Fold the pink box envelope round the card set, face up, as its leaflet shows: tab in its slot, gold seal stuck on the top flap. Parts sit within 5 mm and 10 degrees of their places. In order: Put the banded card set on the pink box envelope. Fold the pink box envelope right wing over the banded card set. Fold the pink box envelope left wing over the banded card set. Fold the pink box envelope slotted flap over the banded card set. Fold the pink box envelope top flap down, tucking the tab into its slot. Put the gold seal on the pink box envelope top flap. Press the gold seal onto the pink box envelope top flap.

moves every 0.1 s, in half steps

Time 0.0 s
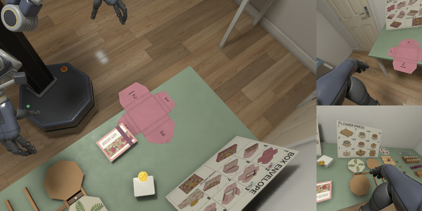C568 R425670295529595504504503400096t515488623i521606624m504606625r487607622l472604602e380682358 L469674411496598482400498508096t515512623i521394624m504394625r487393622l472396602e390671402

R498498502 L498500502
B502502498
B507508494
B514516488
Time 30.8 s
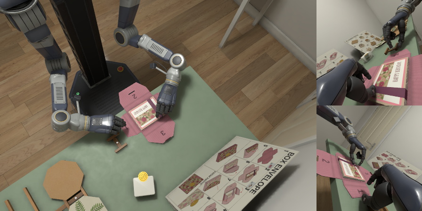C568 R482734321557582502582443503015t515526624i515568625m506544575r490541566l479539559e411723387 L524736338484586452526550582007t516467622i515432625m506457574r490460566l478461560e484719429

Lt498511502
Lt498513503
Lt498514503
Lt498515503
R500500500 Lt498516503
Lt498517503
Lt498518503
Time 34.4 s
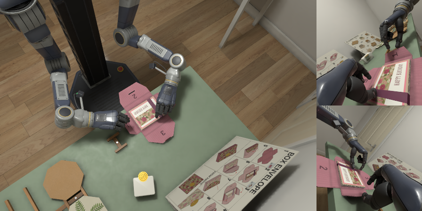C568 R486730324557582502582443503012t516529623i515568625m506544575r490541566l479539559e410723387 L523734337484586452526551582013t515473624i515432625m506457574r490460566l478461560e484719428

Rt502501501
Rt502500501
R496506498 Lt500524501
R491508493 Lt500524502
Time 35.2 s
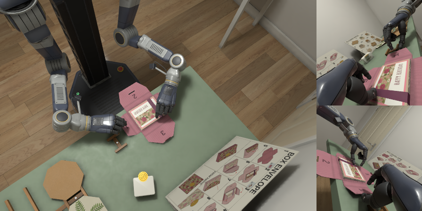C568 R483734321557582502582443503014t517527625i515568625m506544575r490541566l479539559e411723387 L523735337484586452526551582014t515473623i515432625m506457574r490460566l478461560e484719428

R504520504t498499500
R513510511
R517502513 Lt499523502
R519500516
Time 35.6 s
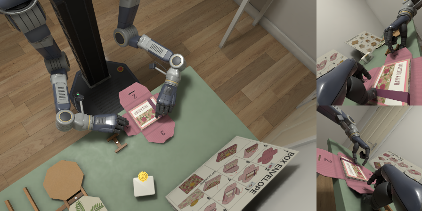C568 R485736323557582502582443503014t515527625i515568625m506544575r490541566l479539559e410723388 L523735337484586452526551582013t515473623i515432625m506457574r490460566l478461560e484719428

R519500514
R515498513
R511492511
R509484509t500499499
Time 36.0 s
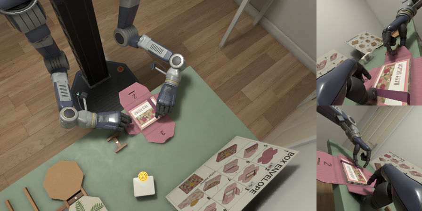C568 R488735325557582502582443503015t515526625i515568625m506544575r490541566l479539559e409723389 L523735337484586452526551582013t515473623i515432625m506457574r490460566l478461560e484719428

R511478507
R513474507
R515472509t500501500
R521470512t500502500
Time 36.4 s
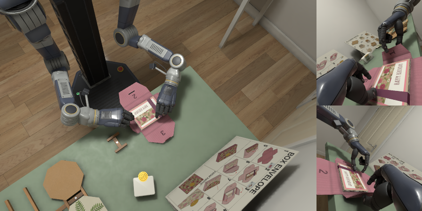C568 R491730327557582502582443503017t515524624i515568625m506544575r490541566l479539559e409723388 L523735337484586452526551582013t515473623i515432625m506457574r490460566l478461560e484719428

R531472517t500503500 Lt499523502
R536476521
R540488523 Lt499523503
R542500524t501502500
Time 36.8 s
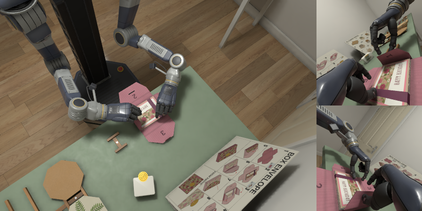C568 R499726331557582502582443503015t515526624i515568625m506544575r490541566l479539559e410723387 L523734337484586452526551582013t515472624i515432625m506457574r490460566l478461560e484719428

R541512519
R537522517
R527528510
R519528508 Lt499525500
